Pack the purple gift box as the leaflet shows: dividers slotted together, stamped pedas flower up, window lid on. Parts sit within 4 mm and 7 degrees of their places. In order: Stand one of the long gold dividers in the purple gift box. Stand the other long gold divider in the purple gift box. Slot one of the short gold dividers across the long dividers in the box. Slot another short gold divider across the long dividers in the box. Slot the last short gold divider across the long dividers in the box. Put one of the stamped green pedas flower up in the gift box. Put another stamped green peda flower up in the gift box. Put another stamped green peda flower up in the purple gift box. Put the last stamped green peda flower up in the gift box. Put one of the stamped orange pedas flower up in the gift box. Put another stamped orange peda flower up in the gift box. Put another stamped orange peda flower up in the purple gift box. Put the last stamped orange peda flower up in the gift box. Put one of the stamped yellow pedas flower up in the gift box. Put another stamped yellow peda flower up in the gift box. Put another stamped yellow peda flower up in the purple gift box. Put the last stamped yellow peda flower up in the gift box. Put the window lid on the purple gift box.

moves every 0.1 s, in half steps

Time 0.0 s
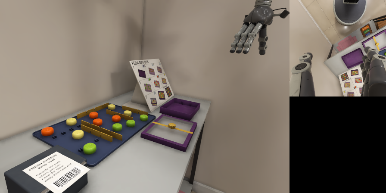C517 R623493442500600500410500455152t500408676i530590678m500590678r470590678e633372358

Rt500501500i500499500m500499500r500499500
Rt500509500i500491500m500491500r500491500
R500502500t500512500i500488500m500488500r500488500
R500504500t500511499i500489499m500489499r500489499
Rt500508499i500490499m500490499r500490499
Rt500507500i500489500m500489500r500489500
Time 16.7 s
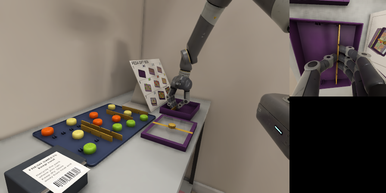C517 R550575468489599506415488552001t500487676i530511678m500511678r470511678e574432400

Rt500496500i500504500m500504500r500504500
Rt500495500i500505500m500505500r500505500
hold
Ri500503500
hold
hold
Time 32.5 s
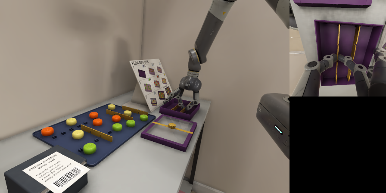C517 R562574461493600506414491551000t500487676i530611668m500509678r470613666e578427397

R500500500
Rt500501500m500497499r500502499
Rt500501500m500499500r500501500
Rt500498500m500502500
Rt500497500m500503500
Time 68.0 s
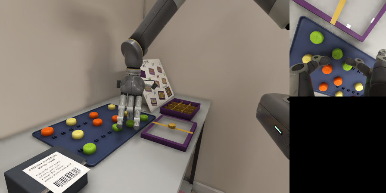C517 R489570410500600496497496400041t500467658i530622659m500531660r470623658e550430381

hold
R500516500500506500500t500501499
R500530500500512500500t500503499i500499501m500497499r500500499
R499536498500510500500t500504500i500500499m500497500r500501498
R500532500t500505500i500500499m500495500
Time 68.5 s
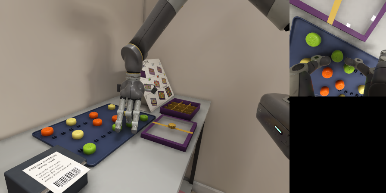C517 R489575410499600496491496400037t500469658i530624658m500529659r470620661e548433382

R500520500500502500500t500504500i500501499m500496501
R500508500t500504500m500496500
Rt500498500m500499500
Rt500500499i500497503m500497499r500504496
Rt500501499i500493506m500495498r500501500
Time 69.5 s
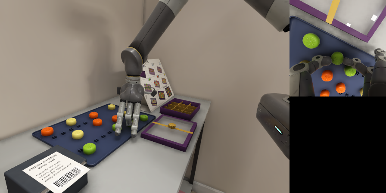C517 R489577410500600496490496401030t500471658i530612667m500524660r470614666e547434383

R517452518500506500500i500494504r500496503
R538446540500516500500r500499500
R557454561500526500500r500499501
R567468573500530500500
R569482576500532500500i500501499m500498499r500499501
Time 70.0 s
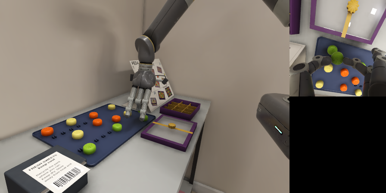C517 R503565425498600497470497405030t500471658i530607670m500524660r470610669e558426383

R572492577499532498500r500502498
R572496577499532498500i500502499r500504497
R572498577500534500500t500502500i500502499m500497499r500502498
R573500579502534499500r500499500
R572500580502532499500
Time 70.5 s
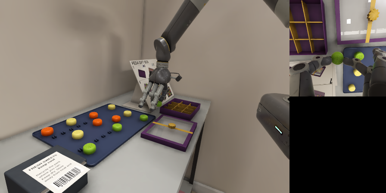C517 R523564446498600498441497419030t500471658i530610669m500524660r470611667e566427390

R572502577502532499500
R572504577500532500500
R570506574500530500500
R558512562502526499500e508520526
R542514546502520499500
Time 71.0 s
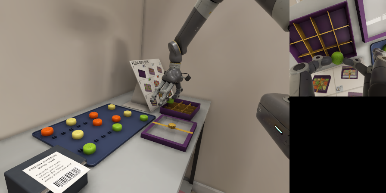C517 R541567465498600498421497438030t500471658i530610669m500524660r470610668e572431398

R520510523
R507502507
hold
R499500498
hold
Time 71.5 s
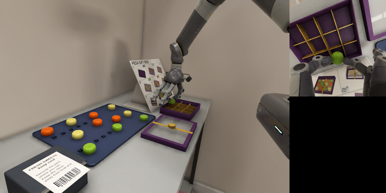C517 R543567467498600499420497440030t500471658i530610669m500524660r470610668e573433400

hold
R499508498500498500500
R497518499500494500500
R498524501500494500500
R498526501500496500500
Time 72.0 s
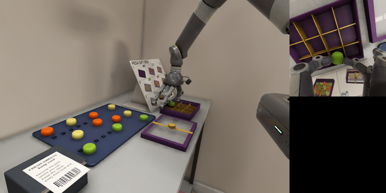C517 R543572467498600498422497438030t500471658i530610669m500524660r470610668e572434402

R498522501
R500520500
R500512500t500501500m500499500
R500504500t500499500m500501500
R500500500t500497500m500502500
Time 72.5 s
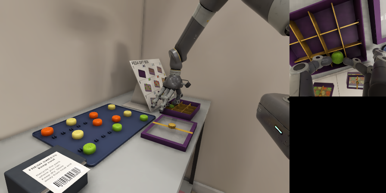C517 R542575467498600498422497437030t500471658i530610669m500525660r470610668e571437404

Rt500498500i500502499m500503500r500502499
Ri500508494r500508495
Ri500511492r500510493
R499496498i500511492r500509493
R490478488500498500500i500507494r500506495
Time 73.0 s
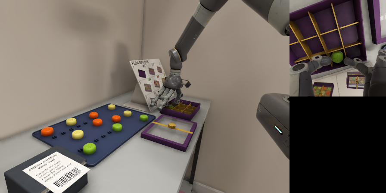C517 R542575467498600498422497437035t500469658i530622660m500527660r470621660e571437403

R475460473t500498500i500504497m500503500r500504496
R454462451500498500500i500504496r500503497
R437474434500496500500i500504496
R430486426i500502498
R429492425498496501500
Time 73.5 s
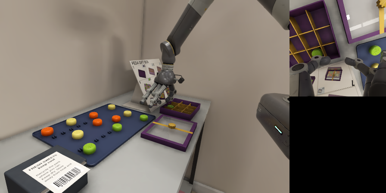C517 R527567451498600499424497435039t500468658i530625657m500530660r470624657e567429393

R428496423498496501500
R429502425
R429504425500496500500
R430506426
R444512441498496501500
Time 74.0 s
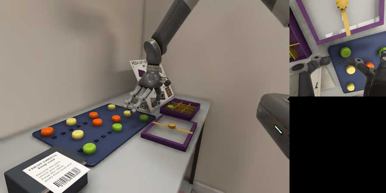C517 R507568431497600498426497432039t500468658i530625657m500530660r470624657e558427384

R461518456
R480512477
hold
R500500500
hold
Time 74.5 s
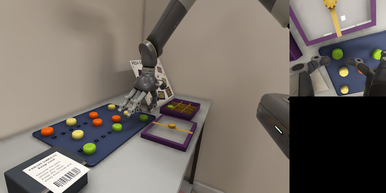C517 R504570427497600498427496432039t500468658i530625657m500530660r470624657e555428383

R500504500t500501500m500499500
R500516500t500503499i500497502m500496499r500498502
R500530500t500504500i500500501m500497500r500501500
R498536501t500505500m500495500e477520505
R497530499502502499500i500502499m500495500e481518503
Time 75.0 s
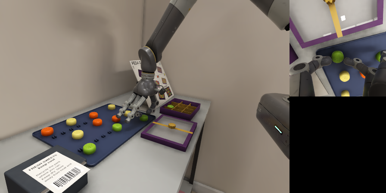C517 R504576427497600497427496432031t500472658i530624657m500526660r470624657e552431384

R499518498t500503500m500495500e491512504
R500506500500500500500t500498500m500499500r500501499e497504502
Rt500500499i500498502m500497499r500499500
Rt500501499i500494505m500495498r500496503
Rt500502499i500492507r500494505
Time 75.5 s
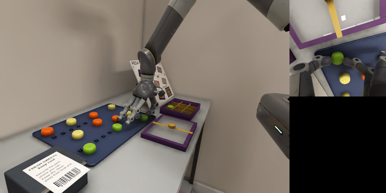C517 R503578427498600498427497432030t500471658i530621660m500525660r470617663e551433385

R503502501i500492506r500496503
R503498501i500492506r500498501
R508476504500502500500m500496499r500499501
R516454513500504500500t500501499i500493505m500497499
R539446530500510500500i500494504
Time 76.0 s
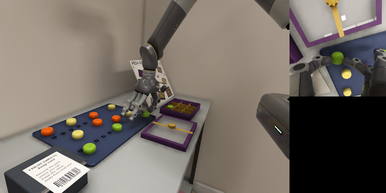C517 R506571429497600498425497434030t500471658i530611668m500524660r470611668e553430384

R561452546500516500500t500503499i500496502m500496499r500503498
R572466558500518500500r500502498
R577480562499518498500i500499500m500497499r500502498
R580490563499520498500t500502500r500502498
R580494563500520500500i500501500r500498501
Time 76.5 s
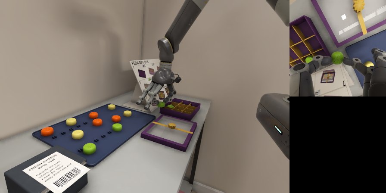C517 R527564445497600498414497448030t500472658i530607670m500525660r470614666e565425387

R580498563500520500500i500502499r500496502
R580500563500520500500t500502499m500496499r500496503
R580502563502520499500i500501499
R578502561502520499500
R578504561500520500500
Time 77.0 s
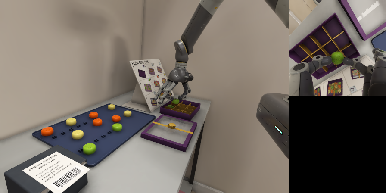C517 R549565462497600499406497466030t500471658i530609668m500524660r470610669e573427394

R577508559499520498500r500500499
R562512550502516499500
R544514534502510499500
R524510518502506499500
hold
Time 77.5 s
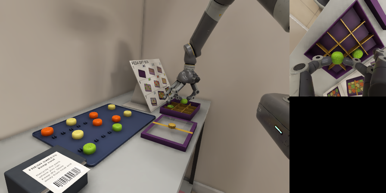C517 R562568472498600499403497477030t500471658i530609668m500524660r470610668e578431401

R499500498500500500500
hold
hold
R498508501500504500500
R498516501500508500500
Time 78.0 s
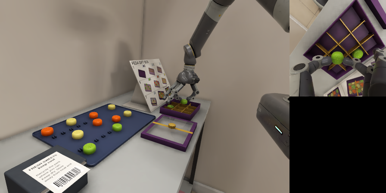C517 R561569472497600499402497479030t500471658i530609668m500524660r470610668e578432401

R498522501500506500500e488514508
R498524501500504500500e488514508
R498524501
R500520500i500501500m500497499
R500512500t500501500i500501500m500499500
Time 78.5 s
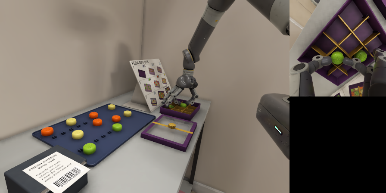C517 R561575472498600499402497481030t500471658i530610668m500524661r470610668e576435404

Rt500499500i500499500m500501500
R500500500t500497500m500502500
Rm500503500
Rt500499500i500508495m500503500r500507495
Ri500510493r500510493
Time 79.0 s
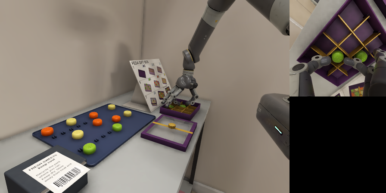C517 R561575472498600499402497481035t500469658i530613666m500527661r470613665e576436404

R499496498i500511492r500511492
R492476491500498500500i500509493
R478454481500494500500t500498500m500503500r500505496
R455450460500488500500i500504497
R434460443500482500500r500503498
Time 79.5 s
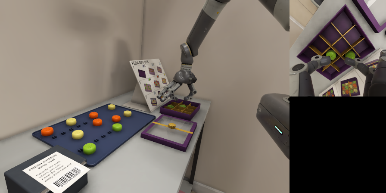C517 R554566466497600499403497475038t500468658i530625657m500530661r470623658e575430398

R424476435500478500500m500501499
R422486432500478500500t500499500
R422494432499478498500
R419496431498478501500
R419500431498478501500
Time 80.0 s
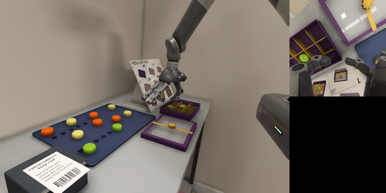C517 R532563447497600499411497455040t500468658i530625657m500531660r470625657e568424388

R422500432500478500500
R421500430500478500500
R422498432498478501500
R420500433498478501500
R420500433500478500500
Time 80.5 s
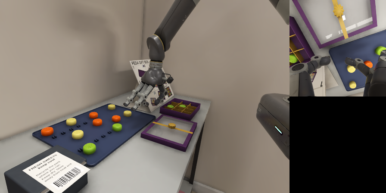C517 R510563429498600498423497437040t500468658i530625657m500531660r470625657e560423381

R421500430500478500500e462504472
R421500430498476501500e462506472
R422502432498476501500e463510476
R420506433500478500500e464514478
R420510433500480500500
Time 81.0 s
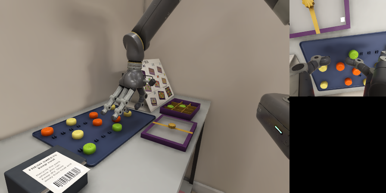C517 R487564410498600498438497422040t500468658i530625657m500531660r470625657e550426374

R426516434500480500500
R443526449498484501500
R462530468499488503500
R481520486
hold
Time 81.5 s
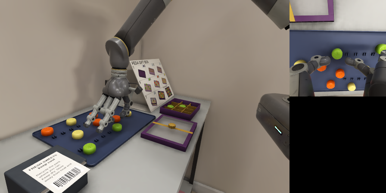C517 R476570400498600497447497415040t500468658i530625657m500531660r470625657e541432371

hold
R503500501500500500500
R500504500t500501500
R500516500500494500500t500503499i500499501m500497499r500499501
R501530502500490500500t500504500i500500499m500497500r500499500
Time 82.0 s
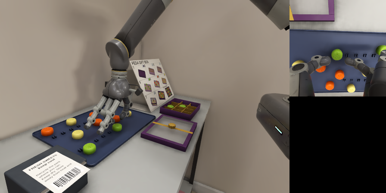C517 R476572400498600497450497414037t500469658i530624657m500529659r470625657e541433372

R501536502t500505500m500496500
R500532500500498500500i500501499m500496501r500501499
R500518500t500503500m500496500
R500506500t500498500m500495500
Rt500499500i500503497m500498500r500503497
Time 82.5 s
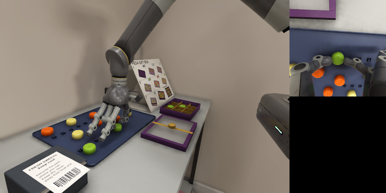C517 R476578400498600497451497413030t500472658i530622659m500525660r470622659e538436374

Rt500501499i500499500m500496498r500499500
Ri500496503r500496503
R501502502t500503499i500495504m500495499r500495504
R504498502i500497502r500497502
R514476507i500498501m500495499r500499501
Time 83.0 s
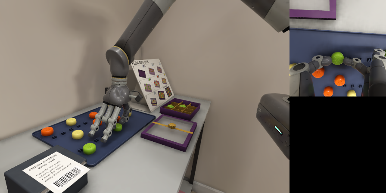C517 R477577400499600497451497413030t500472658i530612668m500525660r470612668e538436374

R530456516498502501500m500496498
R558452529497506502500t500502499m500497498
R580462541497510502500i500505496
R591474548497510502500i500507495m500497499r500501499
R596484547496510501500r500501499
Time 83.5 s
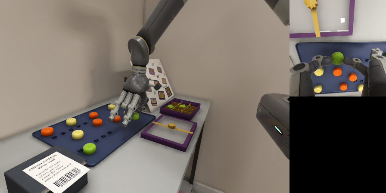C517 R496567410496600495446493416030t500472658i530609670m500525660r470613667e553426376

R597490549496510501500i500507495r500502499
R595494550496510501500i500506496
R597494549497510499500m500498499r500504497
R597496549498510501500i500504497
R595496550497510502500m500497499r500500499
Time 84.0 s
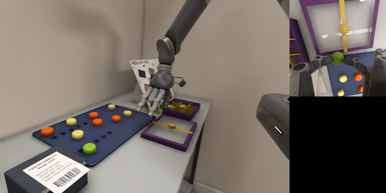C517 R522565423493600493438490422030t500472658i530615665m500525660r470616665e569420382

R597496549496510501500r500501499
R595496550497510502500r500499500e545494514
R596496547498510501500r500496503e543496515
R596498547498510501500e546498520
R594502548497510502500e546502522
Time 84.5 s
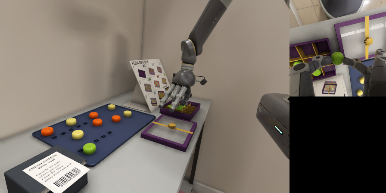C517 R549564437490599491431487429030t500472658i530616664m500525660r470611667e582419387

R580506541497508502500
R558510529498506501500
R532508515
hold
hold
